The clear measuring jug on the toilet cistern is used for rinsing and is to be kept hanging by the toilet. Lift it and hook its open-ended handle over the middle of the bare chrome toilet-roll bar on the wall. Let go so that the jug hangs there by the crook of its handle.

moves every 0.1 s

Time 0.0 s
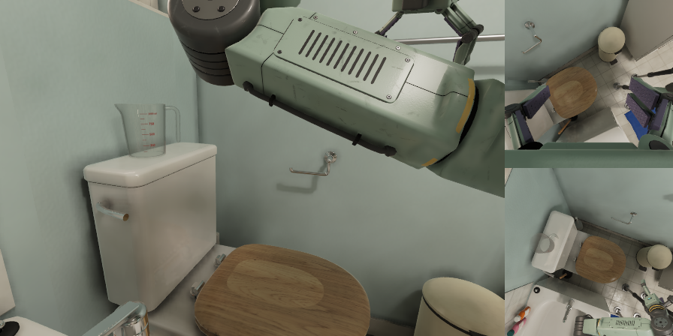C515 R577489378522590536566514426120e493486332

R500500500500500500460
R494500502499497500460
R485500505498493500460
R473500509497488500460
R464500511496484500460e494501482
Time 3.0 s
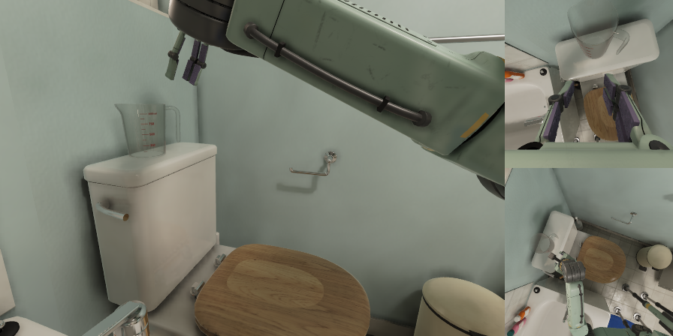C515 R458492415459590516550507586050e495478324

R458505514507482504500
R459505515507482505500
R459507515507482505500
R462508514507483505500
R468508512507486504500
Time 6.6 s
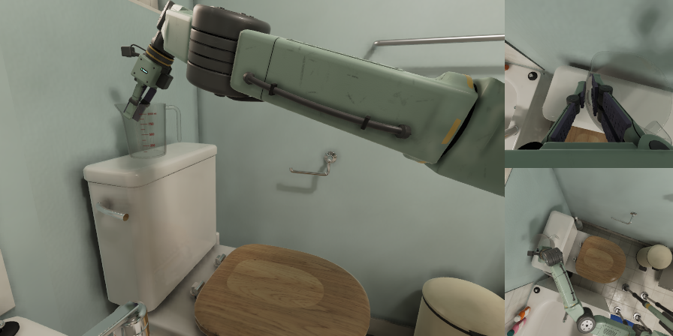C515 R424515424445583510510494599009e494491339

R501495500
R501486499
R506475499502498499500
R515467498505494497500
R522468496507492496500
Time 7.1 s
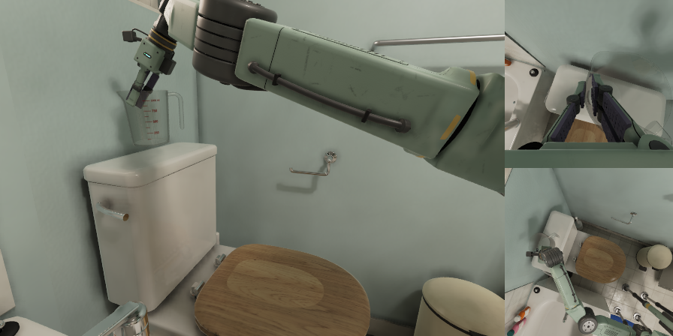C515 R428505423447584511504490599009e496487340

R524474494507491496500e502484491
R519484495504494497500
R509494498502497498500
hold
hold
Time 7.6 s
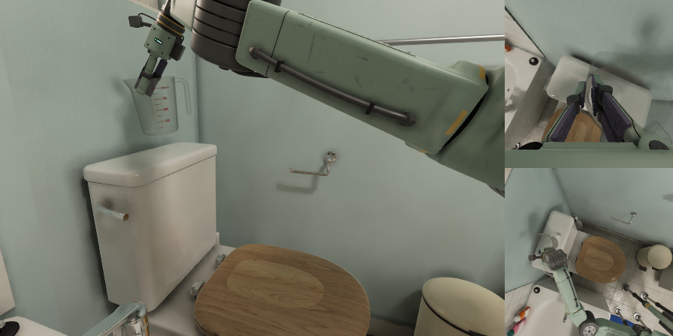C515 R434499422449585512496484599009e497483337

hold
R516499502501498499500
R532500503502497499500
R546502505503496498500
R551506504504495497500e496500491
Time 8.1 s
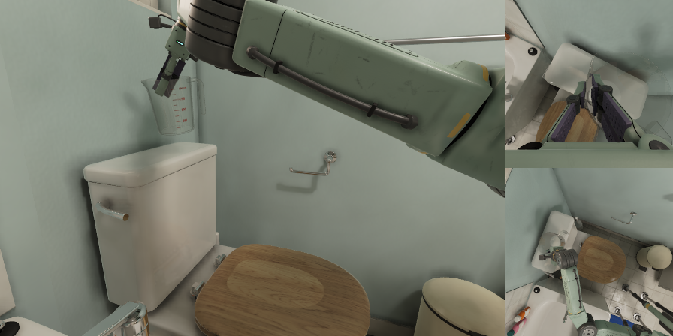C515 R447500423449585512492481598009e496483335

R552511505504494496500e497500494
R554513506504494496500e498502497
R554516506503495496500e498505501
R553519506503495496500e498509503
R550521506503494496500e499509506
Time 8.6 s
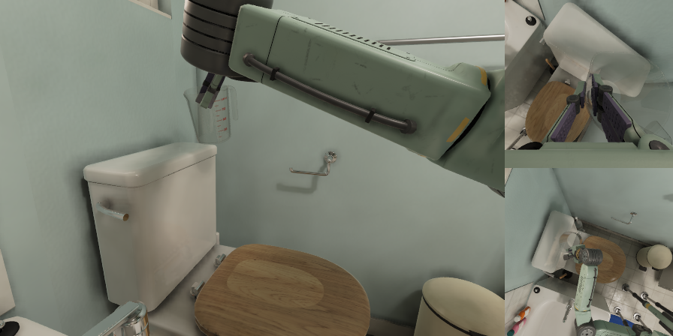C515 R474508426453587513481476595009e494484333

R550523506504494496500e500509510
R549524507504494496500e501509512
R549526507504494496500
R547528507503495496500e504505514
R546529507503495497500e506498512
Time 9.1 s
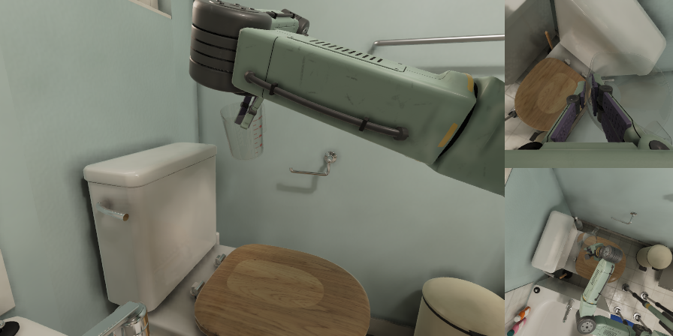C515 R499522430456589513470472591009e495489339

R545528508503494497500e507501515
R546529509504494496500e507508519
R543531509503495496500
R544531509503495496500
R543531510503495496500e511506522
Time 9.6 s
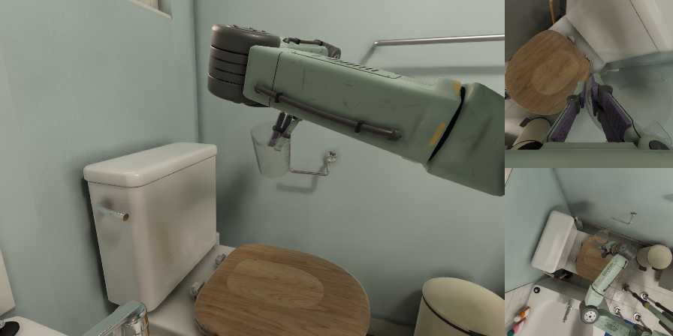C515 R522538435460591514459469586009e499493349

R543532511503494496500e514499521
R542532512503494497500e516503524
R541531513504494497500e516513526
R536527512503495497500e514515523
R531524511503496497500e513514520
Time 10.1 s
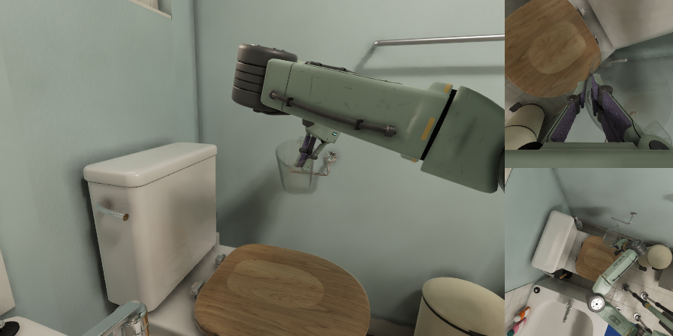C515 R542553441463592514449468580009e507497362

R524518510502497498500
R517514507502498498500
R510507504
hold
hold
hold
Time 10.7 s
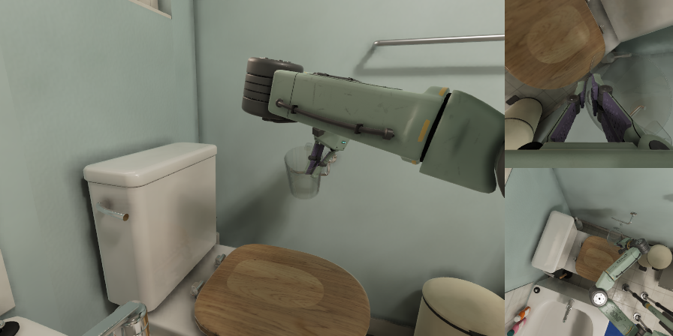C515 R549558444465593515446467578009e510501367

R503501508500499500500
R506503516500498500500
R509509522501497501500
R509514523502497501500
R508521521e516510515
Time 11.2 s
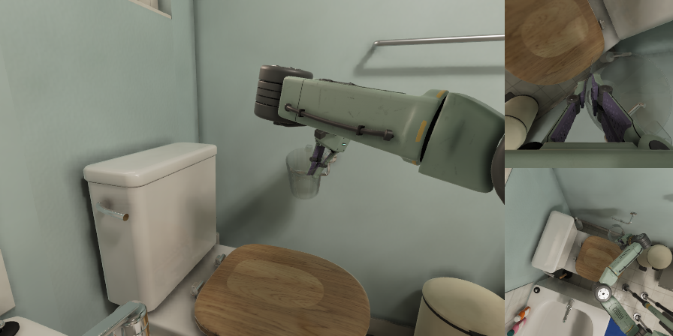C515 R552562452464592513443467576009e517504373

R506527517502499499500e511513511
R505529514504500499500e505516506
R505531513505500499500e503517504
R505531512505500499500e503518504
R504530512505500498500e502518503
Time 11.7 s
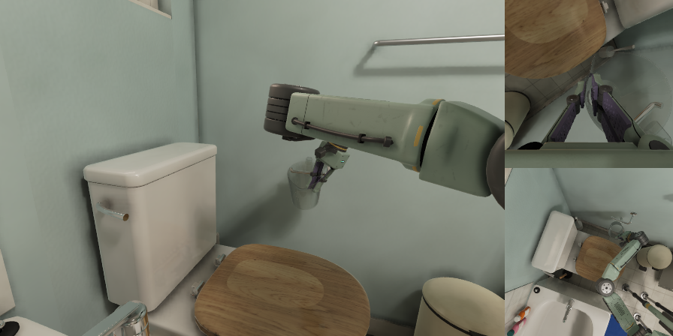C515 R554577460465592517442464573009e521512378

R504527511506500498500e501516502
R504523509506500498500e499513500
R504518507505500498500e500509501
R502514506504501499500
R502509504503501499500
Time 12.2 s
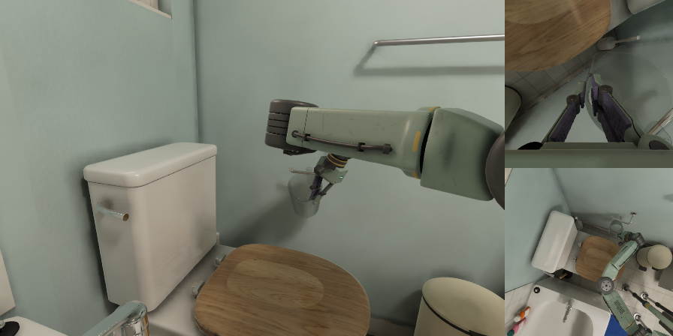C515 R556588464468592524441461570009e521518378

R501507502502500499500
hold
R500502500
hold
hold
R500501500499500500532
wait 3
